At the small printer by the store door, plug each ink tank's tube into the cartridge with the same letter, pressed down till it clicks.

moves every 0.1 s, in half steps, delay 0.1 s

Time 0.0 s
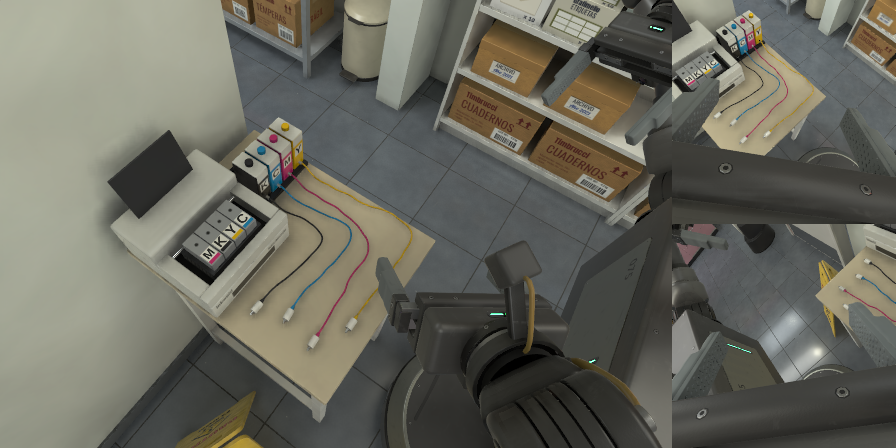C561 R580600343436551442454535582110e640606429 L530604294488561578599514505110e503586195

hold
B500500505
B500500519
B500500538
L498500496 B500500554
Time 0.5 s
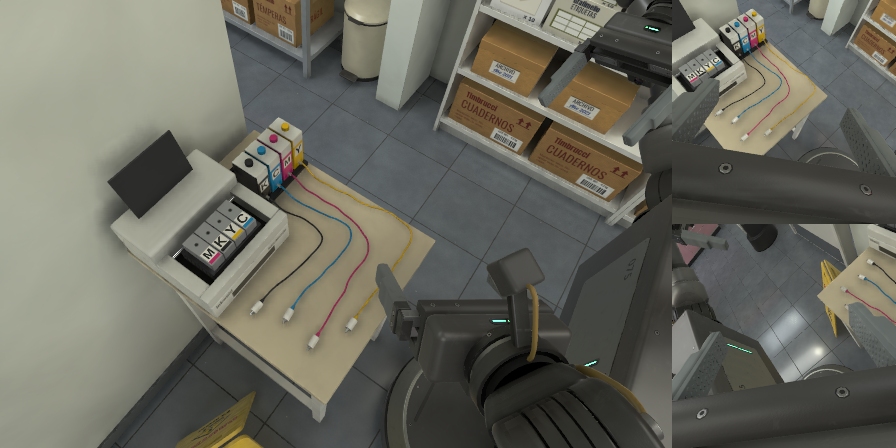C561 R578601341438550440452535580110e637606430 L530604291485561578599514508110e504586193

R497500495 B500500563
B500500567
L501500498 B500500563
B500500551
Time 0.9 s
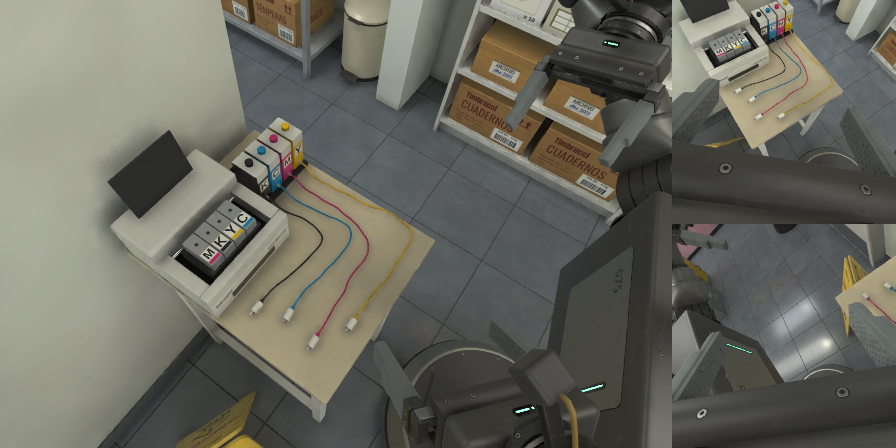C561 R566601331449551430438535570110e611606429 L528604274471561574596514525110e520587174

B500500535
B500500516
hold
R502500504 L500500506
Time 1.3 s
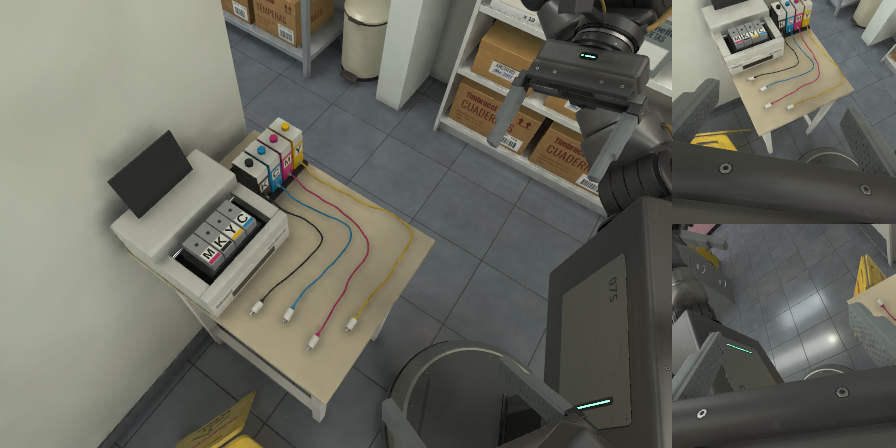C561 R562601326455551426432535565110e594606427 L529604265465561571593514534110e532587163

hold
hold
hold
R486516498495508488460
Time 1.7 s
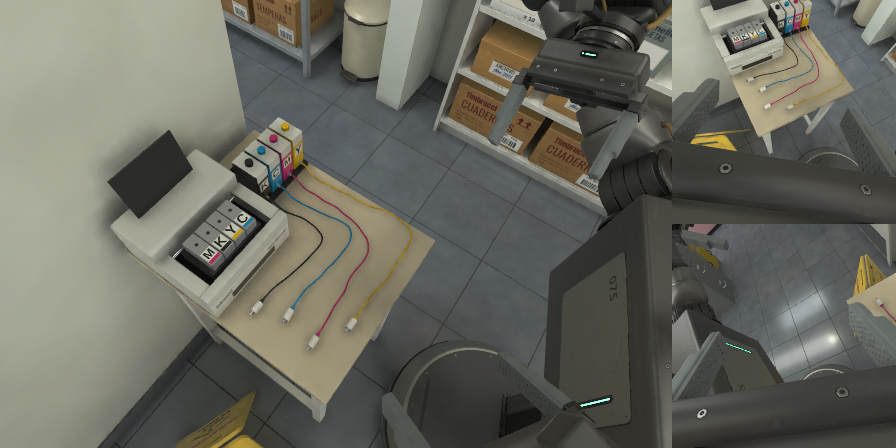C561 R562601327455551426432535565110e595606427 L529604266465561571593514533110e531586164

R470534501488516474460
R449558504481526458460
R436572504476534448460
R429580503474540441460
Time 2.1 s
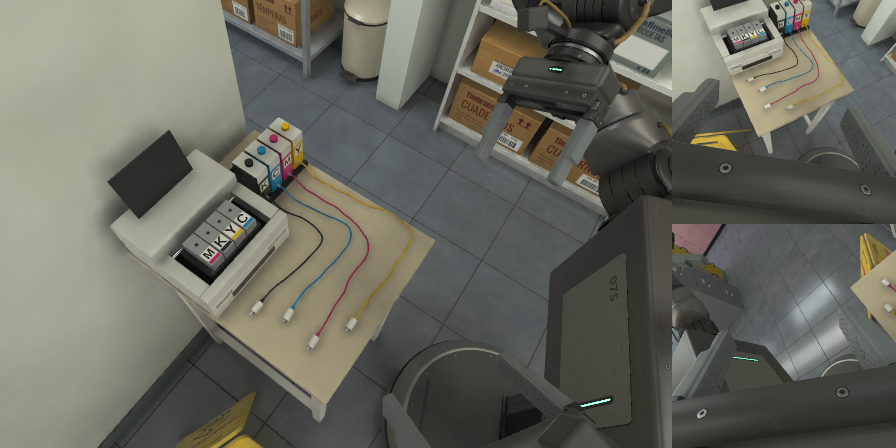C561 R555609327456553427450553568086e592610428 L529604266465561571593514533110e531586164

R431580502474542441460
R432580503475542442464
R432582503475544442500
R432584503475544442500
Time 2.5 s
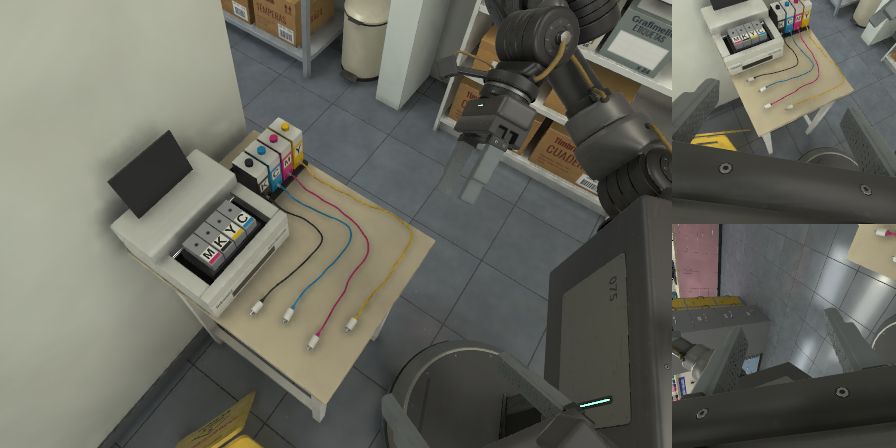C561 R541625328459558429497577564070e584619427 L529604266465561571593514533110e531586164

R434584504477546444500
R434584504478546445500
R434582504478546445500
R435584503477548444500
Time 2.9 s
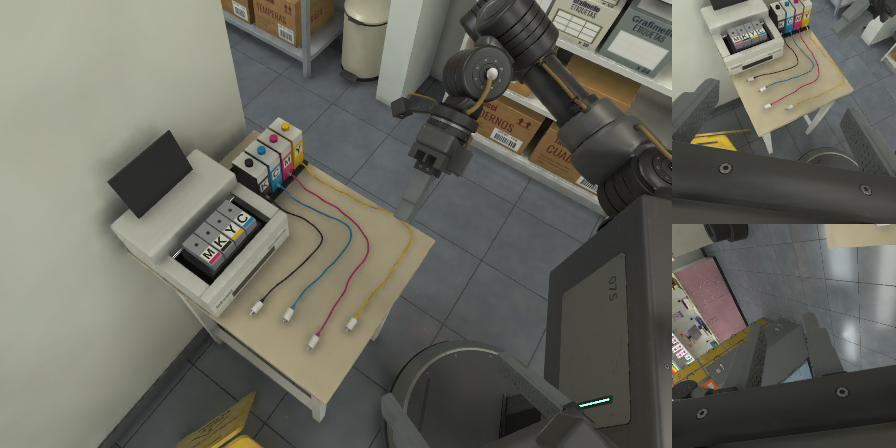C561 R528642328461562432546577544034e577628425 L529604266465561571593514533110e531586164

R436584504478548445500
R438586505479550448500
R438586505479550448500
R441586502480550449500e473540480
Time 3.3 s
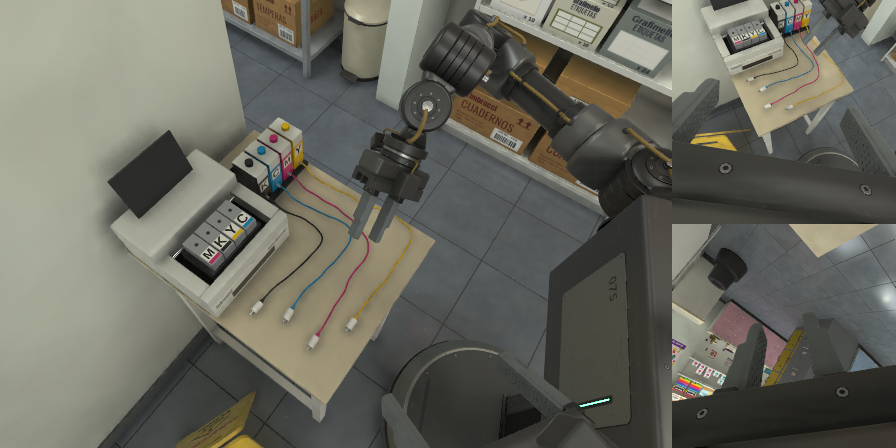C561 R515659329463566435581557512034e570638421 L529604266465561571593514533110e531586164

R441588502481552448500
R443590502481554448500
R446592504482552450500
R448602503484546457500
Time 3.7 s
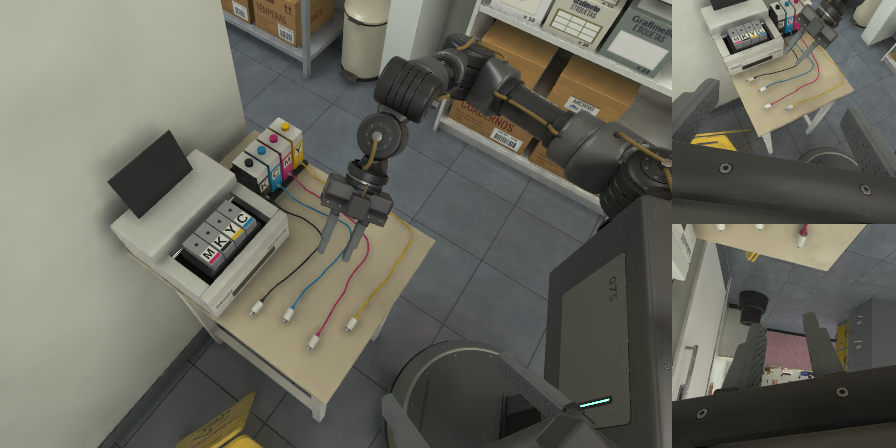C561 R504677329466571438594523475034e565647416 L529604266465561571593514533110e531586164

R448606503486538464500
R456604502492524478500
R467590501496512492500
R483574501
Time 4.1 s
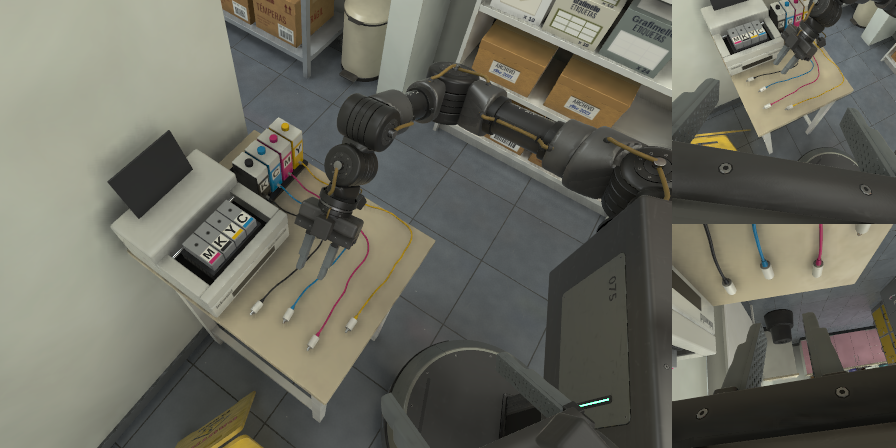C561 R494697330468573440588500453034e561659411 L529604266465561571593514533110e531586164

R492552501
R497524500
R500508500
R500500500
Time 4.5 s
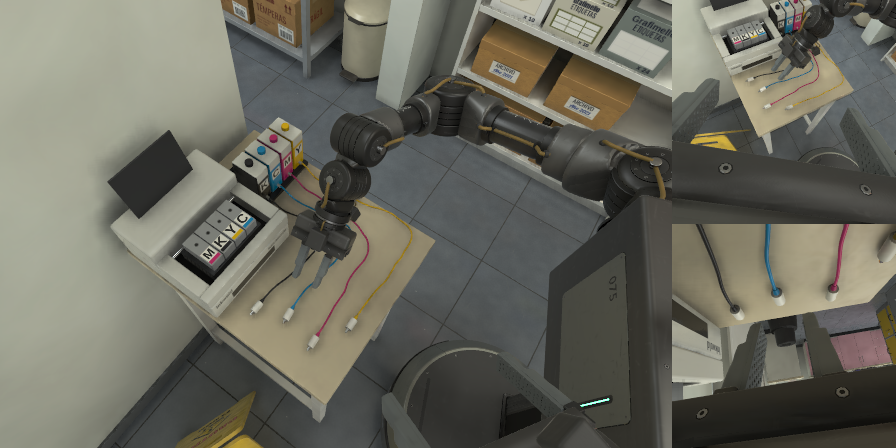C561 R493707330467573440588500452034e562666409 L529604266465561571593514533110e531586164

hold
hold
R486508480
R470520459
R461536444
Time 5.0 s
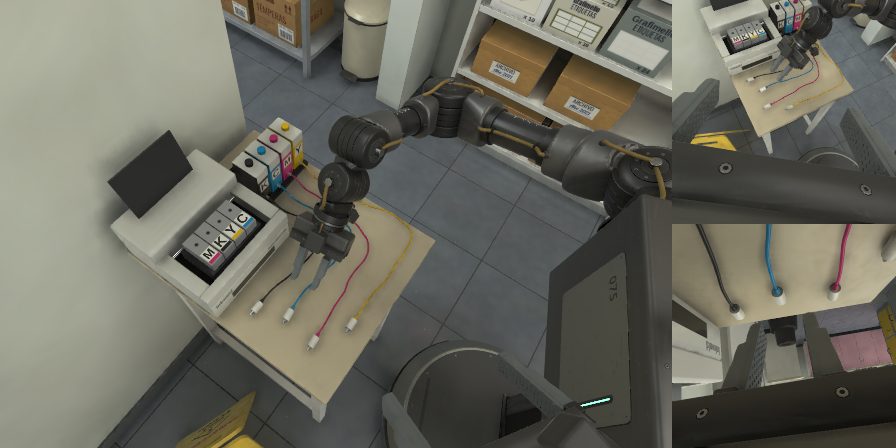C561 R491708328467573440588500452034e561666408 L529604266465561571593514533110e531587164

R463544448
R473550461
R481548476
R492542491
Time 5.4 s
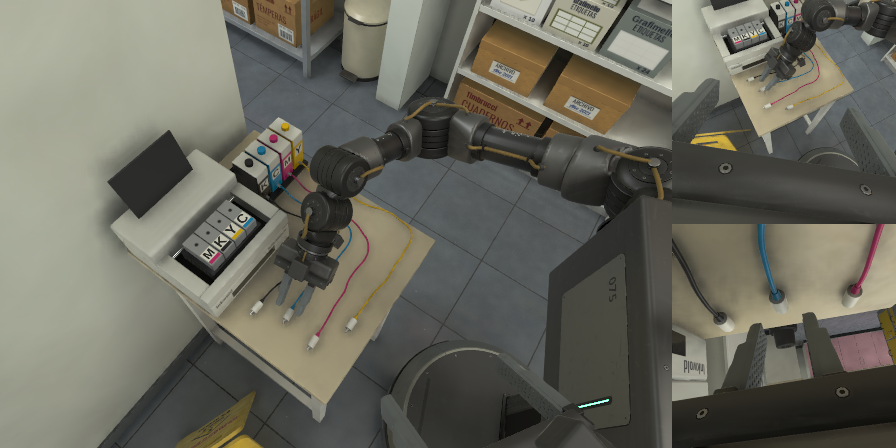C561 R484717318468573440588500452034e554670399 L529604266465561571593514533110e531586164

R498530496
R500518500
hold
hold
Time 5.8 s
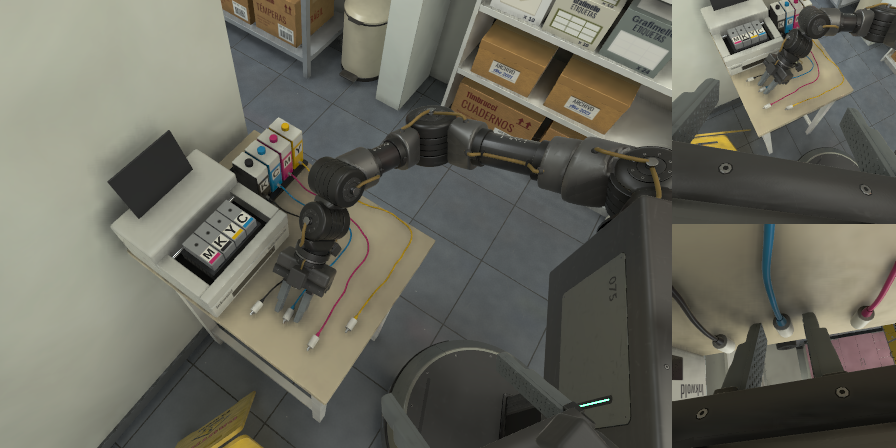C561 R484722317467573440588500452034e555674396 L529604266465561571593514533110e531586164

R500498500500500500466
hold
hold
hold
hold
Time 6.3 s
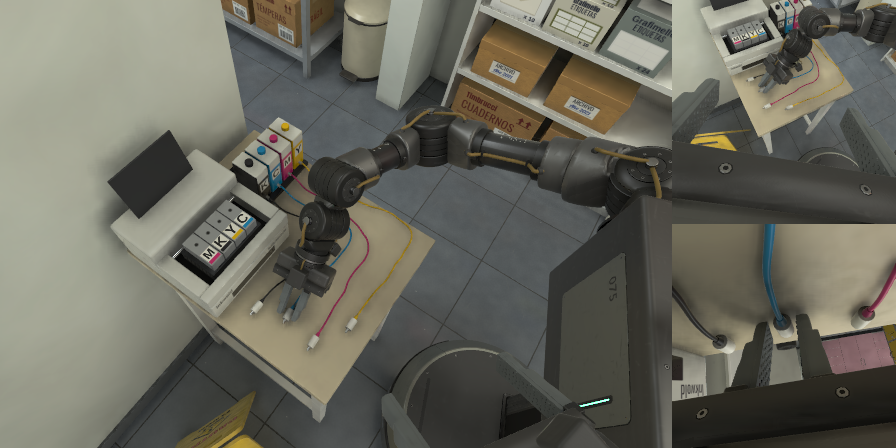C561 R484722317467573440588500452016e554674396 L529604266465561571593514533110e531587164

hold
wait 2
R500472503502500504500
R498442509505496512500e497462519
R495416522523486535500e500444531
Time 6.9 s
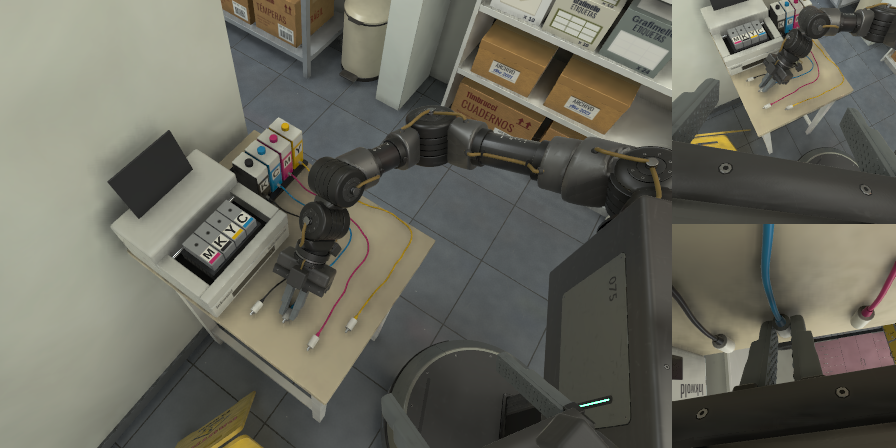C561 R484721317467573440588501452013e555674397 L529604266465561571593514533110e531587164

R493410530540474555500
R489412541557468566500
R484418547566468564500
R479428556573468556500
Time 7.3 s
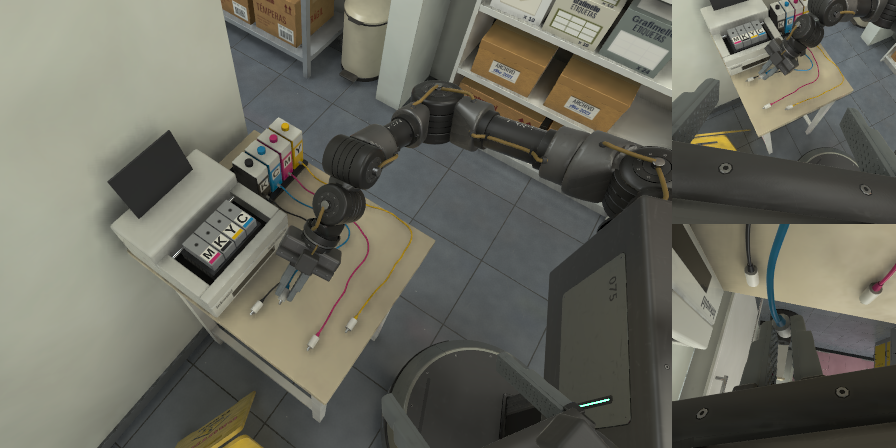C561 R482704323451572451587539471013e555662403 L529604266465561571593514533110e531587164

R474434559579468549500
R467442564586468538500
R463448566590470529500
R456454568594470519500e463400461
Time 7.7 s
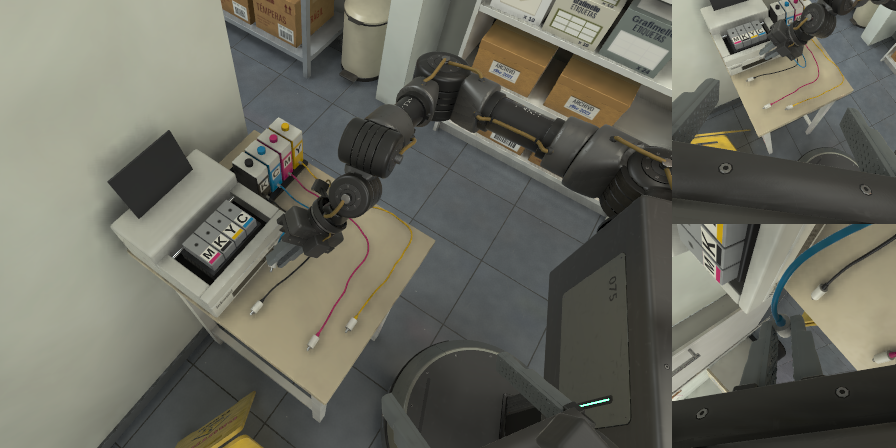C561 R477690335433571477568570520013e552647404 L529604266465561571593514533110e531587164

R452462569596470508500e464384446
R445472571596470498500e463378429
R442482572594472488500e466396419
R438492570581476482500e468424418
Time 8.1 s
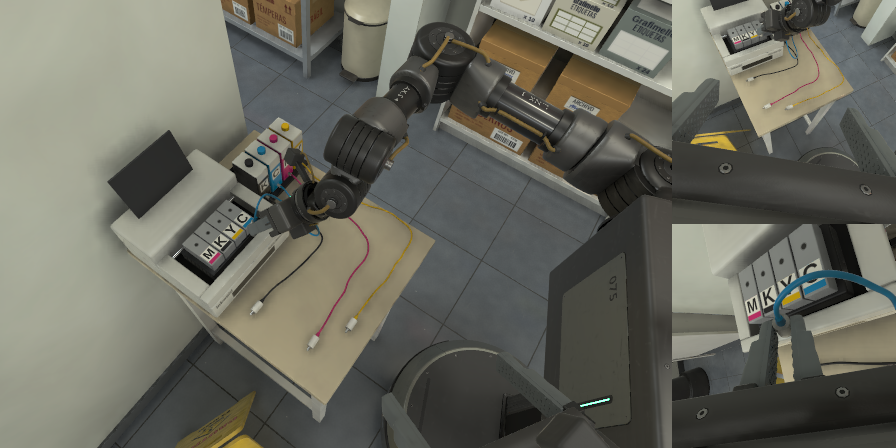C561 R468683348429570508552544573013e546626395 L529604266465561571593514533110e531587164

R438504568564484480500
R448520555537490487500
R462530539
R480526520
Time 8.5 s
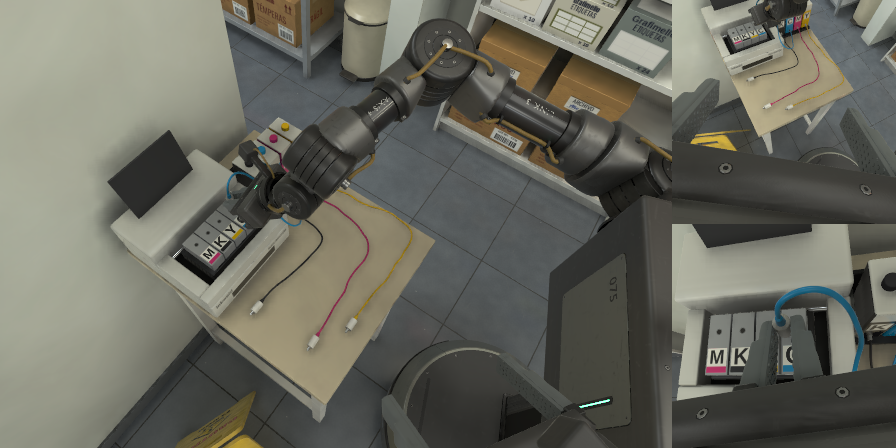C561 R456682361434569531544501590013e541617382 L529604266465561571593514533110e531586164

R494512508
hold
hold
hold
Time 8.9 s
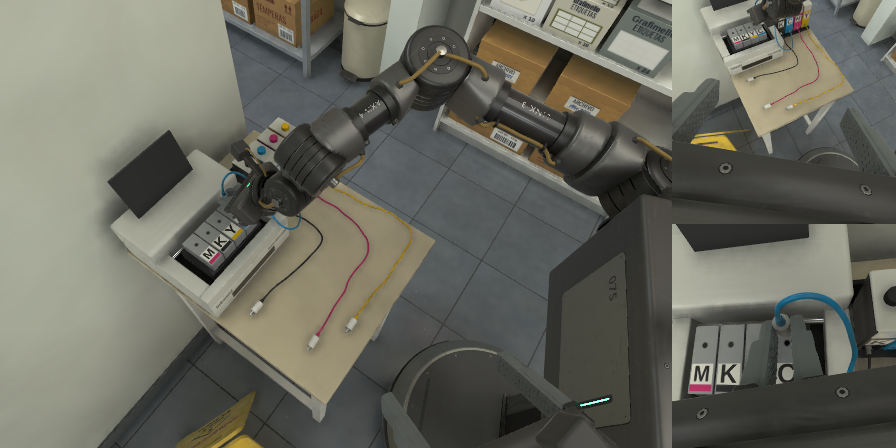C561 R453686364434569532543500590013e540619382 L529604266465561571593514533110e531586164

hold
R504510495
R508518491
R508522491
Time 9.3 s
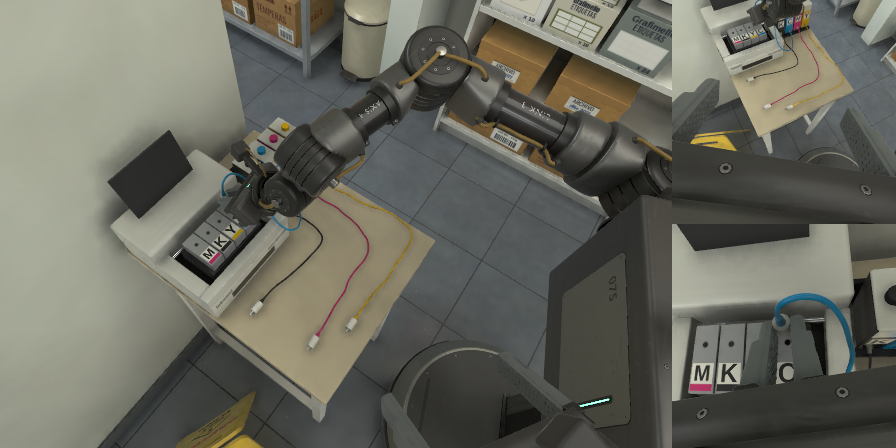C561 R453686363434569531544500590013e540620382 L529604266465561571593514533110e531586164

R503520497
R500522500
R500522500
R500528500
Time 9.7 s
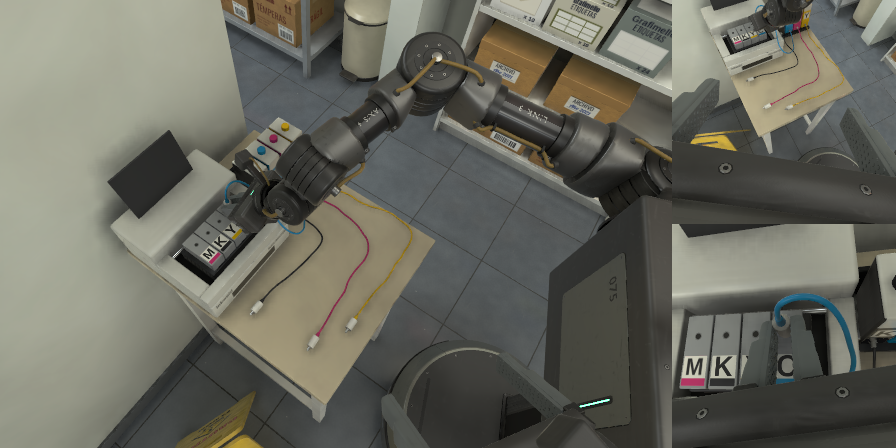C561 R454690362434568532544500590013e540622382 L529604266465561571593514533110e531586164

R500534500
R500534500
hold
hold
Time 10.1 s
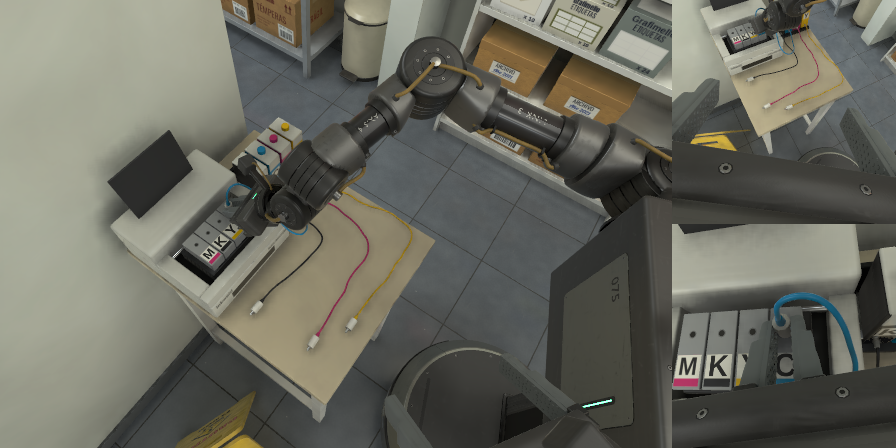C561 R454692362433567532544500590014e539624382 L529604266465561572593514533110e531586164

R500510500
R500500500
R501498498
R501496498
hold
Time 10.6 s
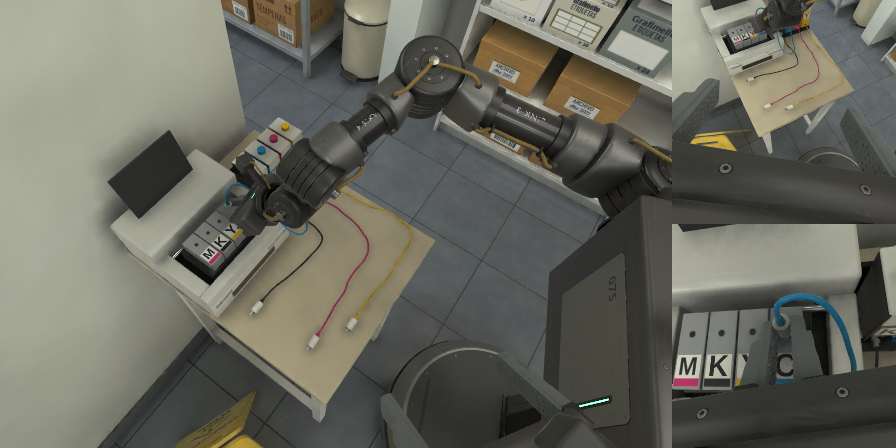C561 R454692362434568532544500590013e539623382 L529604266465561571593514533110e531587164

hold
hold
R501496498500500500510
R501496498500500500506
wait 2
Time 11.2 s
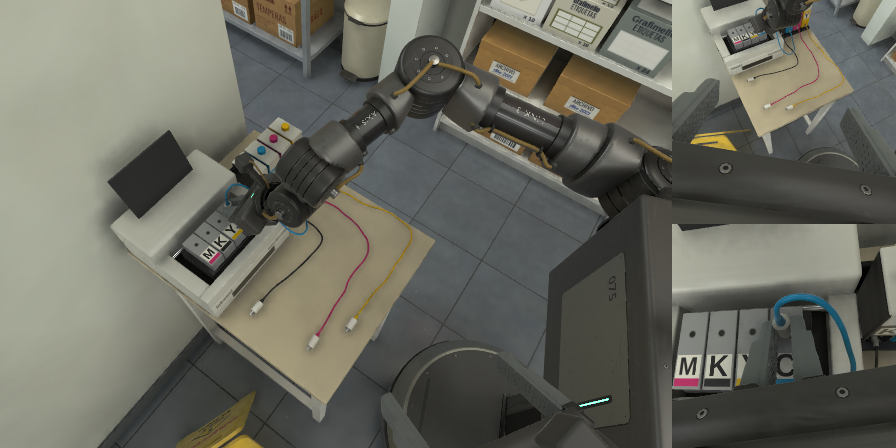C561 R454692362435569532544500590014e539623382 L529604266465561571593514533110e531586164

hold
hold
R510492495
R524472484
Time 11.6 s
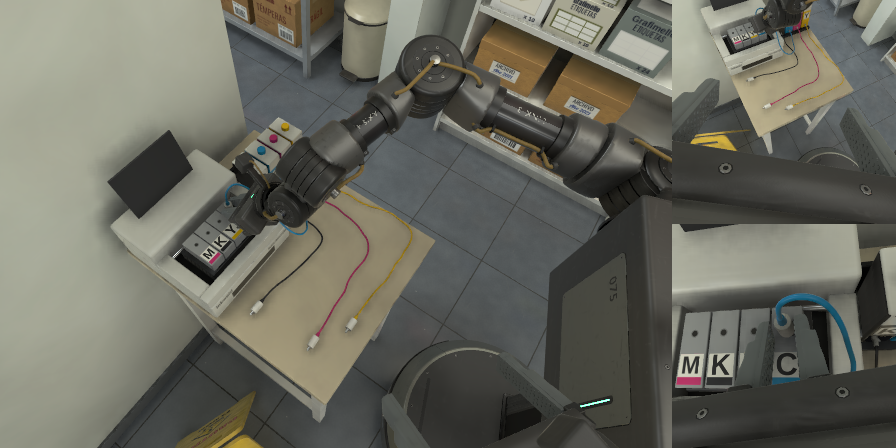C561 R454692362435569532544500590019e539623382 L529604266465561571593514533110e531586164

R549452463490504505500e510458503
R574444440473510511500e519438508
R589456426450518516514e529440525
R590476424429526516500e532470543
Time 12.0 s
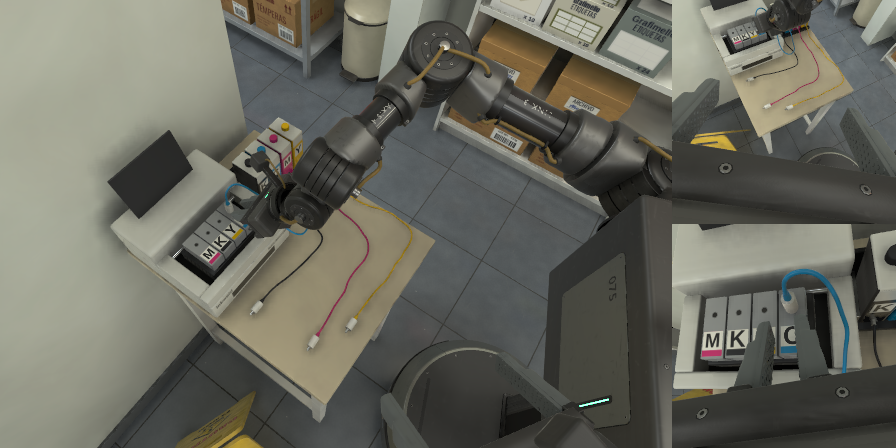C561 R463684355433569528546509588019e542616383 L529604266465561571593514533110e531586164

R589500426413532513500e530508557
R586516429408534506500
R586526429408534498500
R588532430408534488500
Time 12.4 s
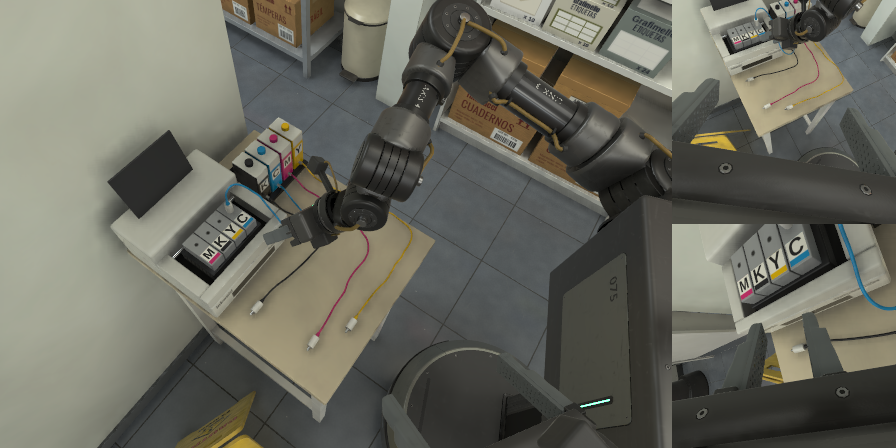C561 R481682340429571504558555560033e547614393 L529604266465561571593514533110e531587164

R588540433412536478500
R587548437412536468500e527566549
R584554440416538460500
R583560445421538454500
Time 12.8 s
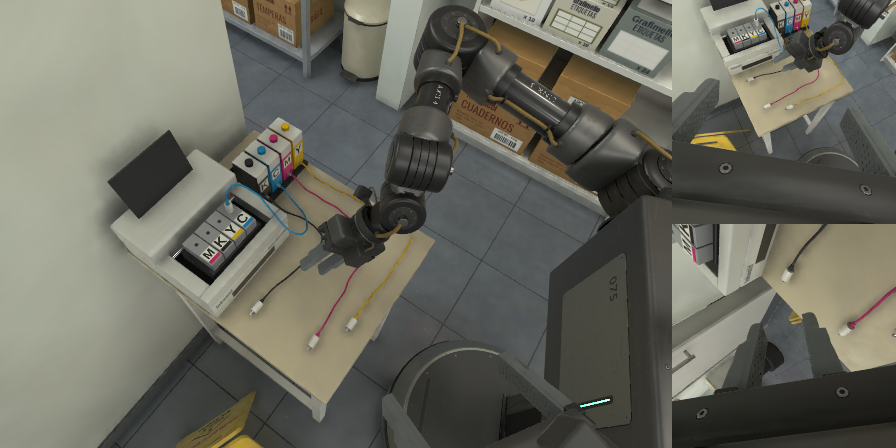C561 R498689327436573476575566504033e552626403 L529604266465561572593514533110e531587164

R578568448429538448500
R569576456436536443500
R551574467449532446500
R531564482462526455500
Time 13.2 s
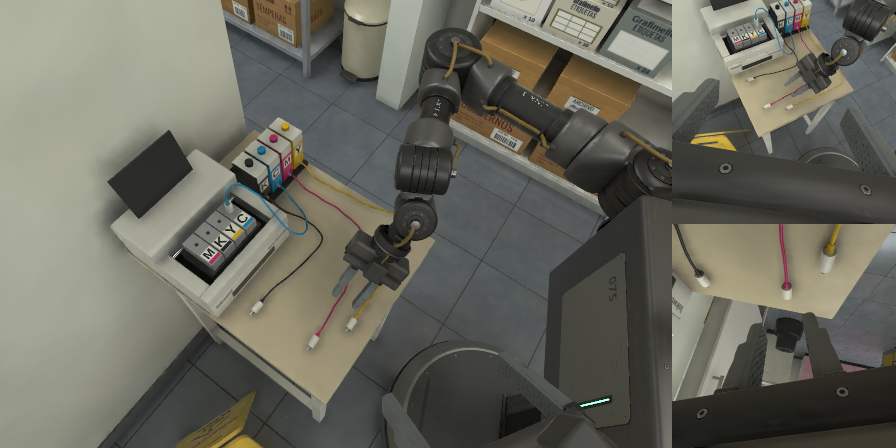C561 R513702317452575454586529457033e557643410 L529604266465561571593514533110e531587164

R513542490478516471500
R505520497490506487500
hold
hold
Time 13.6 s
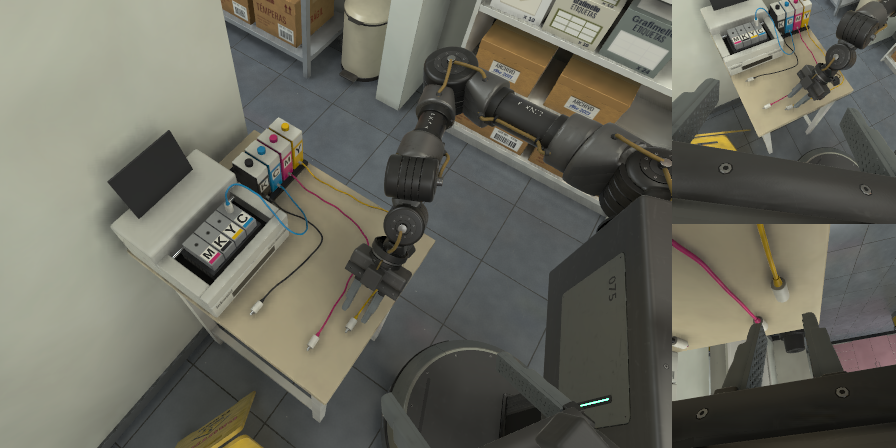C561 R517712315463575446583500444033e560653412 L529604266465561571593514533110e531587164

R500500500500500500500
R500504500
R497518495
R493534489e493518489
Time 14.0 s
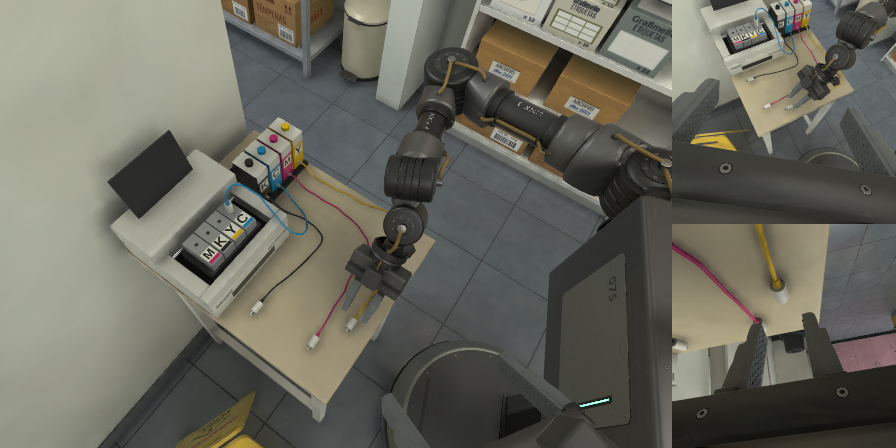C561 R517712315463575446583500444033e560653412 L529604266465561571593514533110e531587164

R492542488e495528488
R496540492e499530489
R498532496
R500522500
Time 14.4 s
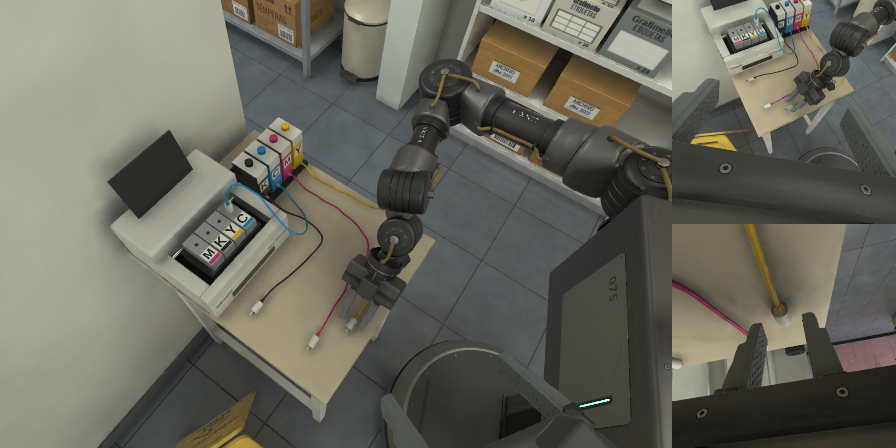C561 R516720313463576446583500444033e560658410 L529604266465561571593514533110e531586164

R500512500
hold
R500500500
R500500500500500500466
hold
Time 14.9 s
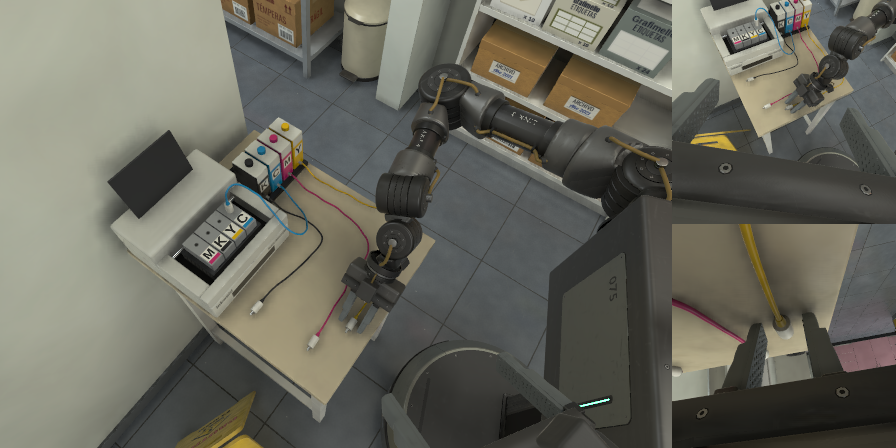C561 R516722313463575446583500444033e560660409 L529604266465561571593514533110e531586164

hold
hold
hold
hold
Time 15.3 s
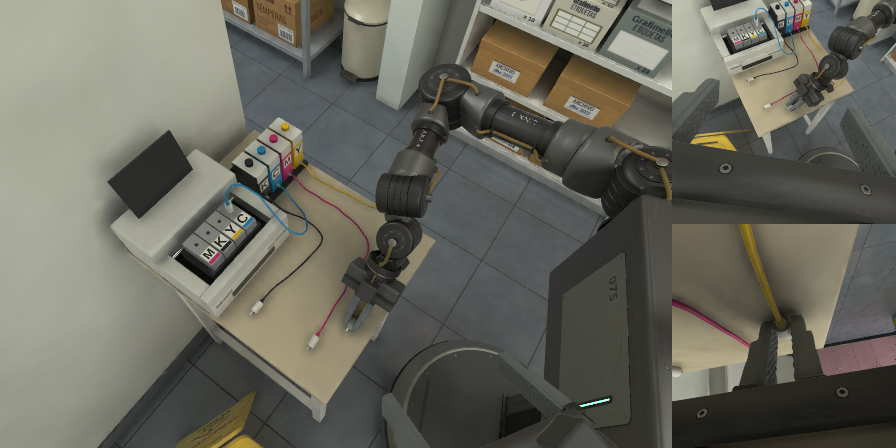C561 R516722313463575446583500444014e560660409 L529604266465561571593514533110e531586164

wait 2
R495472503502500501500
R485442508503498505500
R465416517516486524500
R447408526532476543500
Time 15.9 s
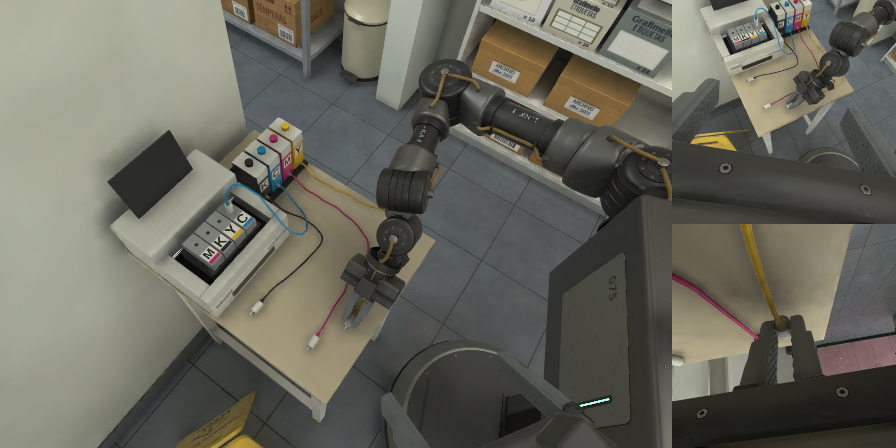C561 R514717313462575446583502444013e559656410 L529604266465561571593514533110e531586164

R432408534549468554500e473406485
R425418539559466558500e471406478
R420426542567464554500e469414469
R419434544572464548500e470422461
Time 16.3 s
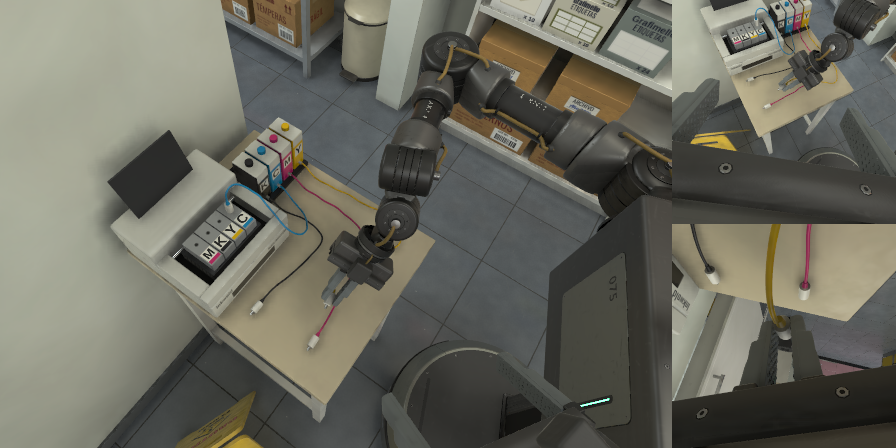C561 R502700320447574459584543468013e555640408 L529604266465561571593514533110e531586164

R417440545576466541500e469422453
R417444548579468533500
R416450550583470526500
R415454554587470518500
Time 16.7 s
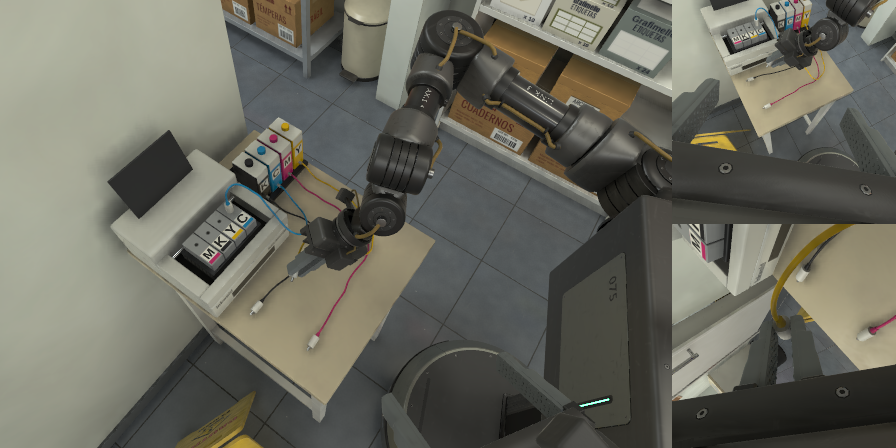C561 R486687328432571481569570518013e550624399 L529604266465561571593514533110e531587164

R413462557589470510500
R411468561591470501500e471444420
R412478564589472491500
R416488565583474486500
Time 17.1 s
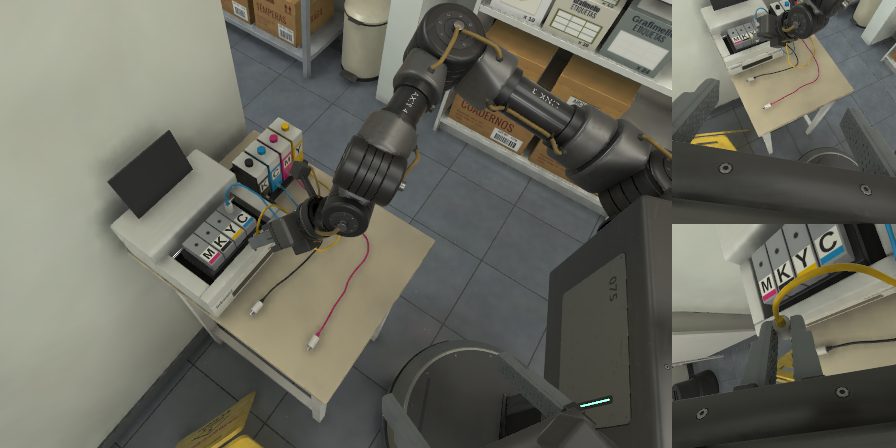C561 R469679339428569509554548569013e544613386 L529604266465561571593514533110e531586164

R421510569568480484500
R428526567547488488500
R448542555525494492500
R469544537
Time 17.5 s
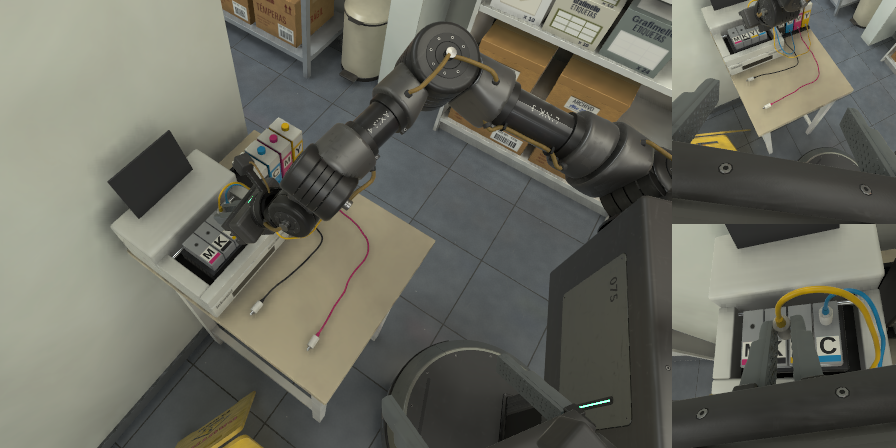C561 R452679353432566531545504589013e539611373 L529604266465561571593514533110e531586164

R490532518
R499514507
hold
hold
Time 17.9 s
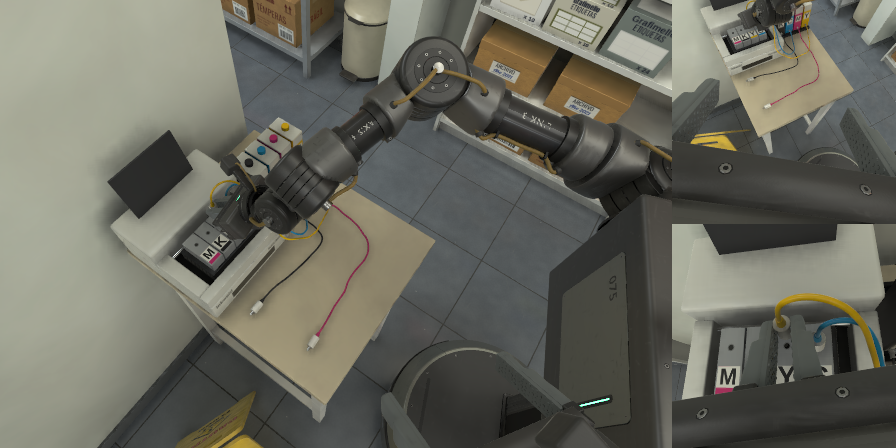C561 R448685358432565533544500590013e537616373 L529604266465561571593514533110e531586164

hold
hold
R502510494
R506520490
R506524490
